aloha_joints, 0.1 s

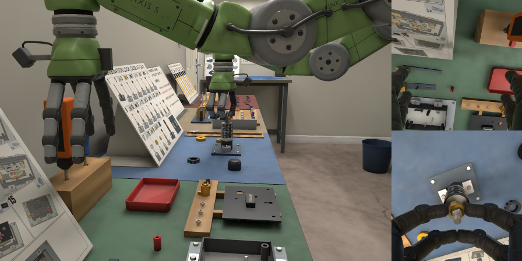R joints -8 -26 68 68 126 141 34, 446 -142 98, 1 2 -100, -16 99 2, 17, tips 19 -16 130, 18 17 130, -18 6 130, -18 -6 130. L joints 42 -36 93 58 114 154 -165, 344 436 178, 0 0 -100, 54 -84 0, 126, tips 18 74 147, 18 -74 147, -18 -74 147, -18 74 147. Torso joints 794. Base. Camera -80 744 306, 56 -80 -23, -82 -58 -1
[0.734, -0.621, 1.618, 1.014, 1.997, 2.694, -2.875, 1.00, 0.018, 0.074, 0.147, 0.018, -0.074, 0.147, -0.018, -0.074, 0.147, -0.018, 0.074, 0.147, -0.138, -0.446, 1.187, 1.181, 2.203, 2.463, 0.594, 0.13, 0.019, -0.016, 0.130, 0.018, 0.017, 0.130, -0.018, 0.006, 0.130, -0.018, -0.006, 0.130, 0.794, 0.000, 0.000, 0.000]

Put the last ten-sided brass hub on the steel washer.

[0.734, -0.621, 1.618, 1.014, 1.998, 2.694, -2.874, 1.00, 0.018, 0.074, 0.147, 0.018, -0.074, 0.147, -0.018, -0.074, 0.147, -0.018, 0.074, 0.147, -0.139, -0.439, 1.156, 1.192, 2.224, 2.435, 0.615, 0.02, 0.019, -0.015, 0.130, 0.018, 0.016, 0.130, -0.018, 0.005, 0.130, -0.018, -0.005, 0.130, 0.794, 0.000, 0.000, 0.000]
